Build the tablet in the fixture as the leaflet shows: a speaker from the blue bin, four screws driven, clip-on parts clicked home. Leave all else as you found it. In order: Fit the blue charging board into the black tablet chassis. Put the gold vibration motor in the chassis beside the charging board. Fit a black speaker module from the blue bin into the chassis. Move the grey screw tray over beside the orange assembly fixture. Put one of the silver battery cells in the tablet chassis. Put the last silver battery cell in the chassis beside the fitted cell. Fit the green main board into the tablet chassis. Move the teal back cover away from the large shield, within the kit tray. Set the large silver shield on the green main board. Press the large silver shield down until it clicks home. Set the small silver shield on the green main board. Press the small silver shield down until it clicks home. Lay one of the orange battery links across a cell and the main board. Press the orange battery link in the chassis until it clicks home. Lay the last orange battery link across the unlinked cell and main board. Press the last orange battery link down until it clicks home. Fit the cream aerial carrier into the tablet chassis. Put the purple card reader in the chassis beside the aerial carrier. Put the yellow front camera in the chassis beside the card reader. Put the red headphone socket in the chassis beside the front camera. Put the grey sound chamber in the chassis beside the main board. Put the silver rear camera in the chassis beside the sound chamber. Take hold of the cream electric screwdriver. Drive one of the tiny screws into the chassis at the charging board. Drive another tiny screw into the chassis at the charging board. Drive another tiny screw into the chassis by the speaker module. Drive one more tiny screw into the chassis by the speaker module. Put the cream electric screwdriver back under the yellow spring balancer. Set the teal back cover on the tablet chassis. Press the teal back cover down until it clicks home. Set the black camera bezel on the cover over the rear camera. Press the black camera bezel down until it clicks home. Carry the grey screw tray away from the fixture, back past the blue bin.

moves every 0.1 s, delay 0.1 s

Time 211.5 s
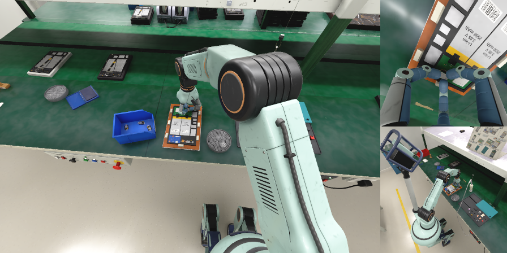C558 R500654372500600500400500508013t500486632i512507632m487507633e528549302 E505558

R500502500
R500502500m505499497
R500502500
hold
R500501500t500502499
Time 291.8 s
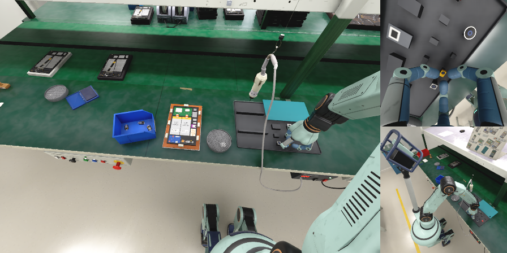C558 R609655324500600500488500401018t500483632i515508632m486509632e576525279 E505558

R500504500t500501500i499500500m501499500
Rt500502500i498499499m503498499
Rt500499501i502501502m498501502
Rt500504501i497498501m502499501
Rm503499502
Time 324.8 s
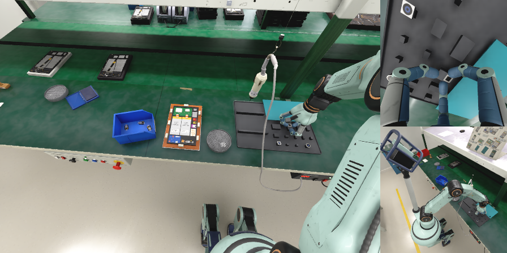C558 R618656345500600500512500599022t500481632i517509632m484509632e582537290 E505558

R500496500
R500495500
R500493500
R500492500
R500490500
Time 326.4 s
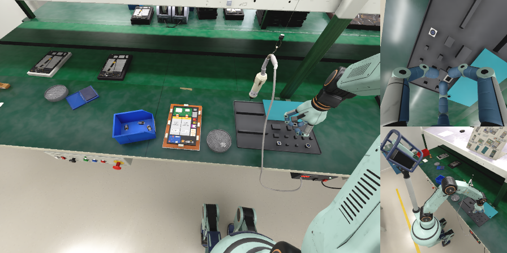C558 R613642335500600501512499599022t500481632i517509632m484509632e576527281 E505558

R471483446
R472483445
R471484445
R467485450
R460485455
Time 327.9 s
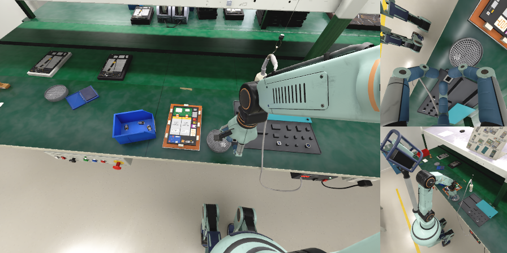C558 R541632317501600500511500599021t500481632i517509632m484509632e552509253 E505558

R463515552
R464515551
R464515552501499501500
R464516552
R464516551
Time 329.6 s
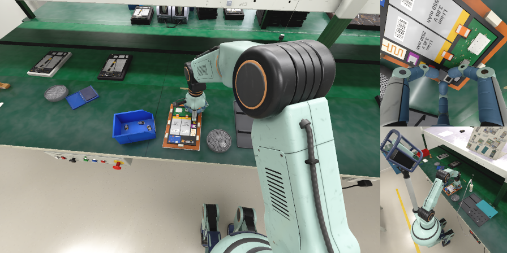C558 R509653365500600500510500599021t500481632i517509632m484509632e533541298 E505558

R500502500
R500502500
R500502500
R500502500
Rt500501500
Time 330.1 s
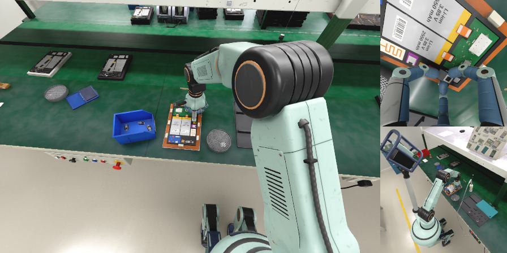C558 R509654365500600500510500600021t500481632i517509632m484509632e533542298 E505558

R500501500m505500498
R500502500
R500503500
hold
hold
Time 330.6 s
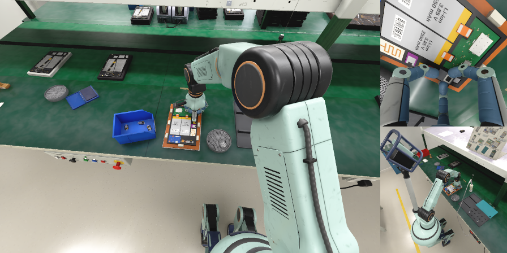C558 R509655366500600501510499600021t500482632i517509632m484509631e533542299 E505558

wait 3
R499502499
Ri494499497
R499502499
Ri496499498m503500500
Ri499500499m501500500
Rt500499500i501501500m499500500
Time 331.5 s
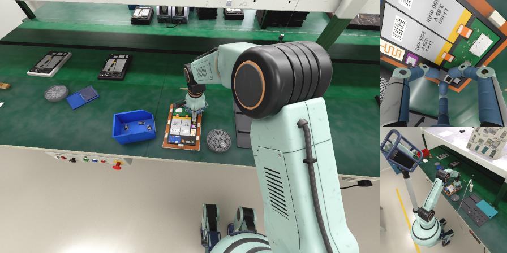C558 R508655365500600501510499600021t500482632i517509632m484509631e533542298 E505558

Rt500496500i503502500m497501500
Rt500495500i504502500m496502500
hold
Rt500497500
Rm497502502
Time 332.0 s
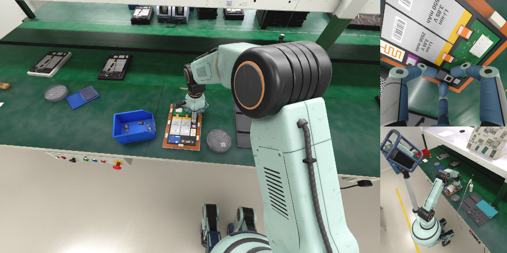C558 R508655365500600500510500600029t500477632i521511632m481510630e533542298 E505558

Rt500498501
Rm497502502
Rm496502502
hold
Rm496502503
Rt500500501
R500500500
R500498500m496502503
R501496500
R501493500
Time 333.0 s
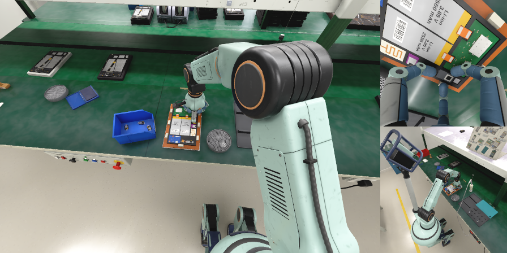C558 R508654365500600500510500600033t500476633i521511632m478512632e533542298 E505558

R500490500i500501500m501500500
R499490500
R500494500
R500498500
hold
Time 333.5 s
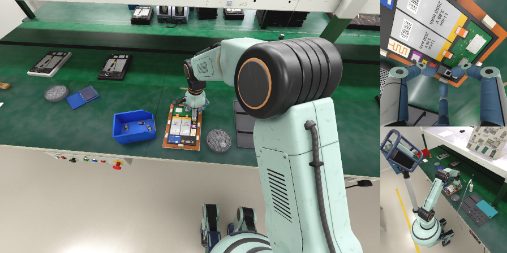C558 R508650365500600500510500600033t500476633i521512632m478512633e533540297 E505558

hold
R500500500
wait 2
R501501504499487498500
R502502507498474496500
R502504508498470495500
R501505507499472495500
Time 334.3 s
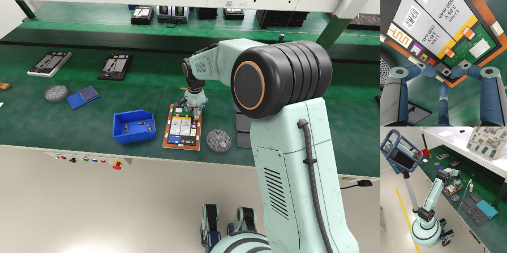C558 R509651367504600499485502599033t500476633i521512632m478512633e532542298 E505558

R501506505499479496500
R501507503500489498500
R500506501500495499500
R500504500
hold
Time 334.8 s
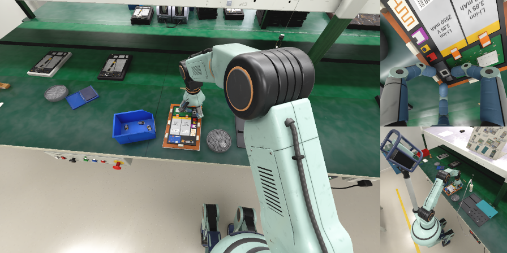C558 R510654369509600499459505591033t500476633i521512632m478512633e530546300 E505558

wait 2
R501500500
R502500500
R502500500
R502500500
hold
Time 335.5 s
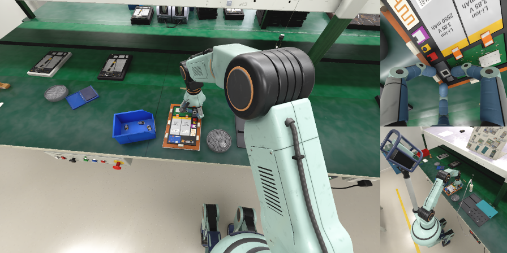C558 R510654369509600499459505591033t500476633i521512632m478512633e531546301 E505558

R501500500
R501500500
hold
R501499500
R500498500
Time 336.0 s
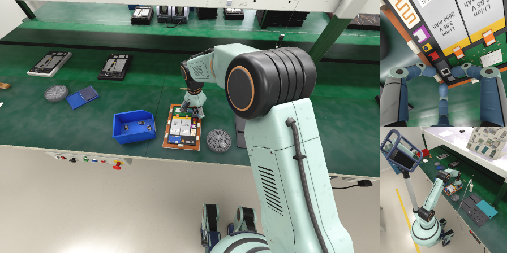C558 R511654369509600499459505591033t500476633i521512632m478512633e531546301 E505558

R499496499500500501500
R497492496501500504500
R496490494501500507500
R496492494500500506500
R497494495500500504500
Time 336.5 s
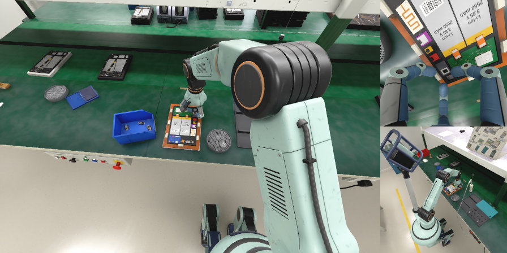C558 R510651367502600500459501591033t500476633i521512632m478512633e533542298 E505558

hold
hold
R500500500
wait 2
R503488495500503500500t500502499i498499499m502499499
R507476488500507500500t500505498i494497497m507496497
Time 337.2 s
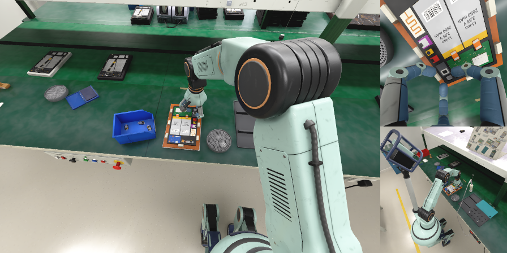C558 R509650366500600500459500591033t500476633i521512632m478512633e533540297 E505558

R515469474500513500500t500502499i497499499m503498499
R522468462499519500500t500499500i501501501m500500501
R525468456499521500500t500498501
R526468454499522500500
R526468453499522500500
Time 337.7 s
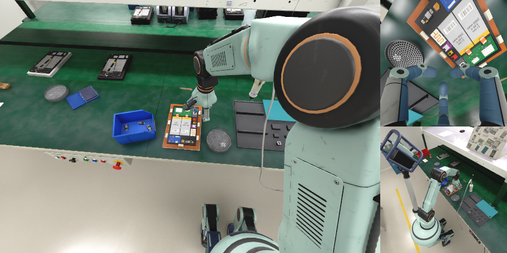C558 R517634351500600501484499599029t500477632i519511632m481511632e541524282 E505558

R526470454499522500500
R527469454499522500500
R527469454499522500500
R531472456498522500500
R538475459498522499500
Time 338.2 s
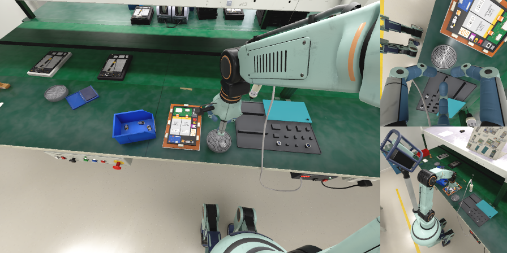C558 R531617325499600502526499597030t500477633i520512632m481511632e551509253 E505558

R546481466498522499500
R552487473499522500500
R558493479499522500500
R561498484499522499500
R560500487499522498500
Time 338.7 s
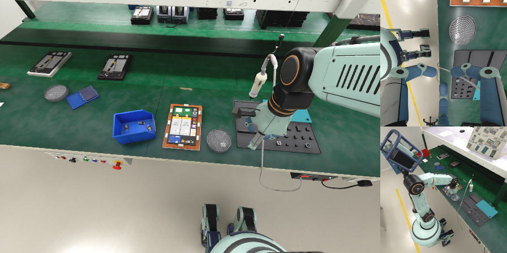C558 R556608308498600501562500578030t500477633i520512632m481511632e553505231 E505558

R562501489499523498500
R561505491499522499500
R558511496499521499500
R549525509499522499500
R536538521499522498500
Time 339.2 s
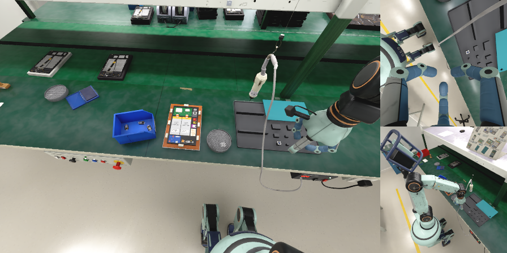C558 R587610302498600501588501547030t500477633i520512632m481511632e550505237 E505558

R521546531500522498500
R510549535500522499500
R504551537500522499500
R503548536501521499500
R502543528501518499500
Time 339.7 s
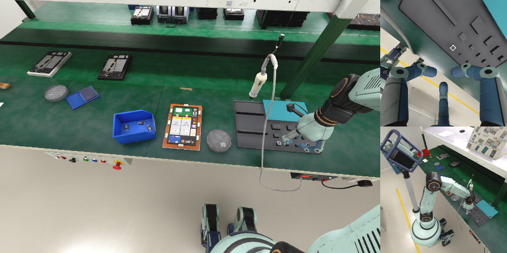C558 R598634317499600499600501508030t500477633i520512632m481511633e564513263 E505558

R501533517501512500500
R500524509501507500500
R500515504
R500507501
hold
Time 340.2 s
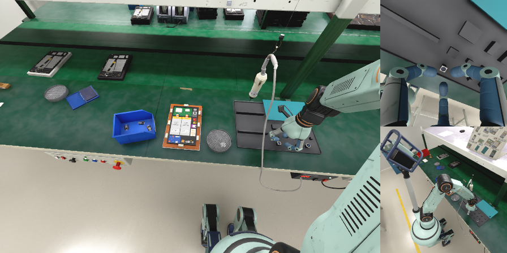C558 R599650325499600499599500487030t500477633i520512632m481511633e570522277 E505558

hold
hold
hold
R500505500500499500500t500505500i496498500m504498500
R501509499500498500500
R501509499i496498500
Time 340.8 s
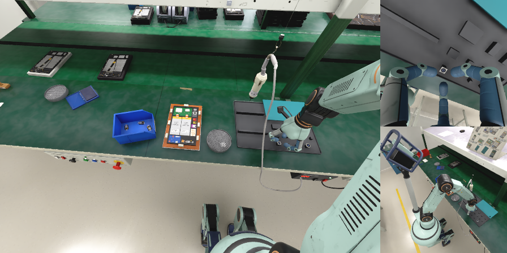C558 R599651325500600500599500488028t500478633i520512632m481511633e571522277 E505558

R500507500t500501499i498498499m502499499
R500506500t500499500i500499500m501500500
R500505500t500501499i498498499m503498499
R500504500t500503499i496498498m504497498
R500503500t500500501i500500501m499500501
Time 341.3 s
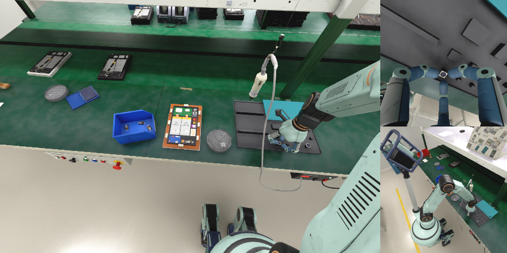C558 R599655325500600500599500489020t500482632i516509632m485509632e572524280 E505558

Rt500499501m498501501
hold
R500500500t500505500i496498500m504498500
Rm504498500
Rt500505500i495498500m504498500
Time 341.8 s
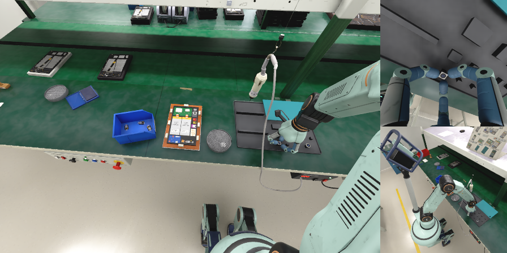C558 R599656325500600500599500489018t500483633i515508633m486508632e572525280 E505558

Rt500500499i499500499m501500499
Rt500502498i497498497m504498497
Ri495497496m505497496
Ri496498497
hold
Ri496498498m504498498
hold
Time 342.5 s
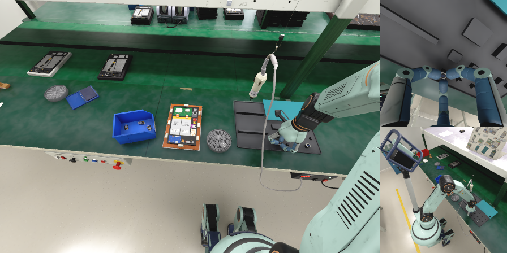C558 R599656325500600500599500489012t500486632i513507632m488507632e572525280 E505558

hold
R500500500
hold
R500499500
R500498500
R500497500
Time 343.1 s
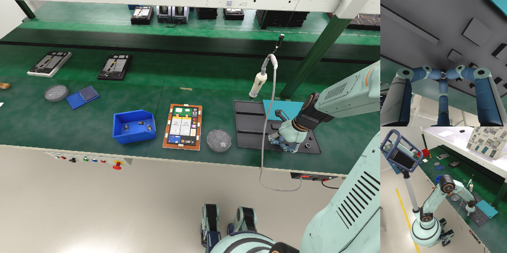C558 R599656325500600500599500489012t500486632i512507632m488507632e572524280 E505558

R500495500
R500493500
R500492500
R500490500
R500490500
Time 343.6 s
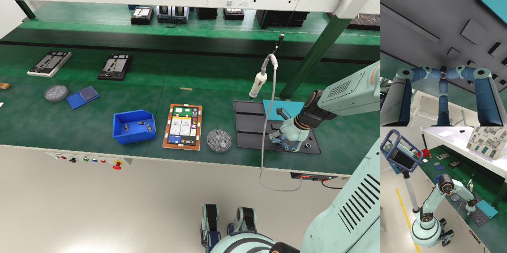C558 R599652325500600500599500489012t500486632i512507632m488507632e571523278 E505558

R500494500
R500498500
hold
hold
hold
R500486496500498500500
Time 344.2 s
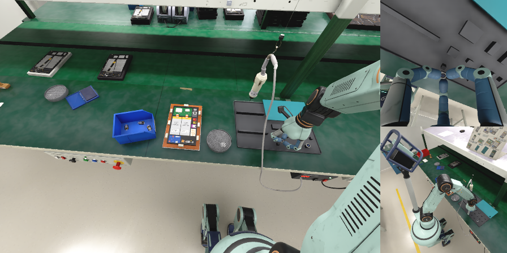C558 R599650325500600500599500489012t500486632i512507632m488507632e570522276 E505558

R499471490500494500500
R498458479500490500500
R498452469500486500500
R498449463500484500500
R495449462499483500500
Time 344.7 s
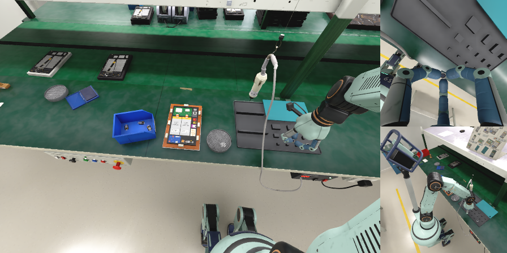C558 R598630315500600501600500507012t500486632i512507632m488507632e564513262 E505558

R484453467499483500500
R472456473499483500500
R456470486499484500500
R444484500499484500500
R437494508499483501500
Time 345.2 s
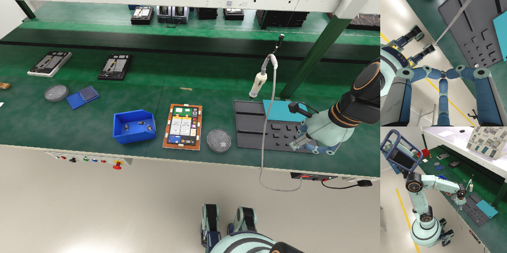C558 R583609302501600501593499537012t500486632i512507632m488507632e549505235 E505558

R438499512499483501500
R438500514499484501500
R437501516500484502500
R440506521500483502500
R444512528500483501500
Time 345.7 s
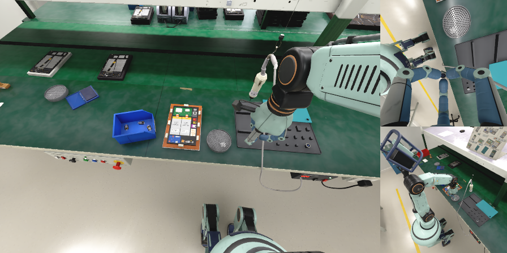C558 R550609310501600500577499563012t500486632i512507632m488507632e554505232 E505558

R452519537500483501500
R460525544500483502500
R468529549500483502500
R473531550501484501500
R474532551501483501500
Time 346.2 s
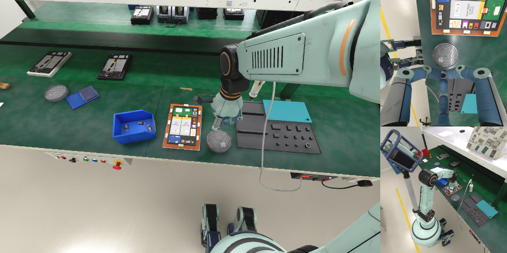C558 R529620332500600499554500584012t500486632i512507632m488507632e550510259 E505558

R475532551501483501500
R475532551501483501500
R475533551501483500500
R475532550502484500500
R476533549502484501500
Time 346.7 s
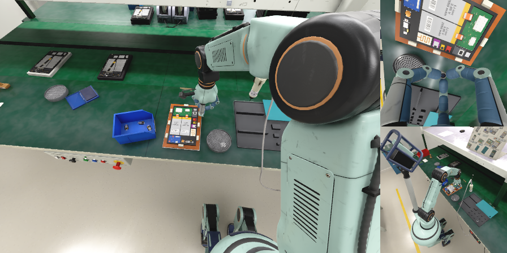C558 R516637360500600499525501597012t500486632i512507632m488507632e540528287 E505558

R482533537501487501500
R489532522501491500500
R495525510501495500500
R498516504
R499508501
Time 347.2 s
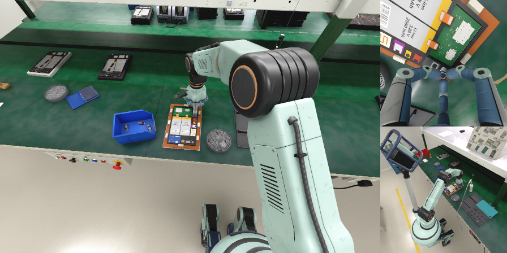C558 R510652374500600499508501600012t500486632i512507632m488507632e533546302 E505558

R500504500501500500500
R500501500
hold
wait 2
R500501500500501500500
Rm504497497
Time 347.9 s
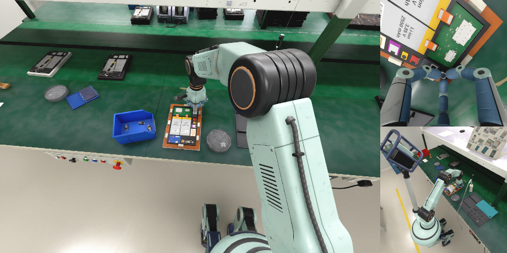C558 R510653374500600500508500600012t500486632i512507632m488507632e533547302 E505558

R500501501
R500501501
R500502500
R500502500
R500502500
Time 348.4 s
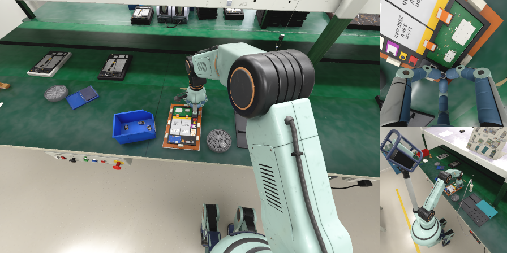C558 R510654374500600500509500600012t500486632i512507632m488506632e533548302 E505558

R500502500
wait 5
R499500500
hold
hold
Ri497499498m503498497
